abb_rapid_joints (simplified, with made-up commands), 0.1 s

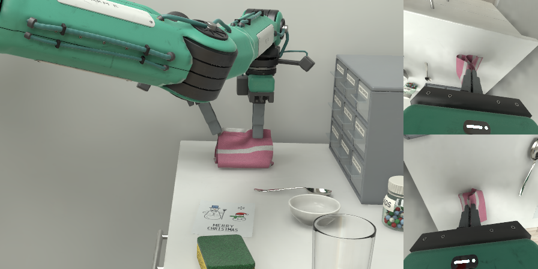R joints 72 20 -67 52 66 -92 -107, 778 -206 69, 1 0 -100, -70 -72 -1, 3. L joints 84 0 -99 64 -103 55 -155, 717 -145 75, 32 -29 -90, 69 73 1, 2. Torso joints 625. Camera -222 -1051 440, 68 68 -28, 71 -70 2
T_ROB_R: MoveAbsJ [72.2,19.6,-67.1,52.1,66.2,-91.6,-107.1], v10, fine, tool0;
T_ROB_R: g_MoveTo 3.0;
T_ROB_L: MoveAbsJ [83.7,0.4,-99.2,63.7,-103.3,55.5,-155.0], v10, fine, tool0;
T_ROB_L: g_MoveTo 2.0;
Set_torso [624.8];

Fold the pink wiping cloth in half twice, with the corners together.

T_ROB_R: MoveAbsJ [72.5,19.1,-67.2,51.4,66.1,-91.9,-107.4], v30, fine, tool0;
T_ROB_R: g_MoveTo 0.3;
T_ROB_L: MoveAbsJ [83.9,0.7,-99.0,63.8,-103.0,55.7,-155.3], v20, fine, tool0;
T_ROB_L: g_MoveTo 4.4;
